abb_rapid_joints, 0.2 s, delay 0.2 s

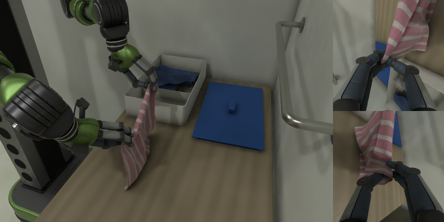R joints 22 4 87 26 -100 -48, 536 -236 162, 58 62 -53, 67 1 74, 0, tips 0 -1 144, 12 3 146, -12 3 147. L joints -37 6 97 -2 -97 37, 526 -43 204, 72 -3 -69, -69 -2 -72, 0, tips 0 -3 142, 12 -5 147, -12 2 143. Torso joints 717. Base. Camera 785 -626 574, -28 76 -58, 94 34 -1
T_ROB_R: MoveAbsJ [22.3,3.5,87.2,26.4,-100.3,-47.7], vmax, fine, tool0;
T_ROB_R: g_MoveTo 0.0;
T_ROB_R: Set_thumb [0.0,-0.6,143.8];
T_ROB_R: Set_index [11.5,3.4,146.3];
T_ROB_R: Set_middle [-11.5,2.8,147.4];
T_ROB_L: MoveAbsJ [-37.5,5.9,97.0,-2.0,-96.5,36.8], vmax, fine, tool0;
T_ROB_L: g_MoveTo 0.0;
T_ROB_L: Set_thumb [0.0,-2.8,142.3];
T_ROB_L: Set_index [11.5,-5.4,147.2];
T_ROB_L: Set_middle [-11.5,2.0,143.4];
Set_torso [717.0];
Set_base [0.0,0.0,0.0];

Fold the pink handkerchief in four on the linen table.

T_ROB_R: MoveAbsJ [22.5,3.1,87.2,26.3,-100.0,-48.0], vmax, fine, tool0;
T_ROB_R: Set_thumb [0.0,29.8,121.0];
T_ROB_R: Set_index [11.5,-23.0,130.2];
T_ROB_R: Set_middle [-11.5,-26.2,128.7];
T_ROB_L: MoveAbsJ [-37.8,5.4,97.2,-1.9,-96.3,37.1], vmax, fine, tool0;
T_ROB_L: Set_thumb [0.0,-29.1,122.1];
T_ROB_L: Set_index [11.5,23.2,129.6];
T_ROB_L: Set_middle [-11.5,20.5,131.7];
Set_base [0.0,-0.1,0.0];
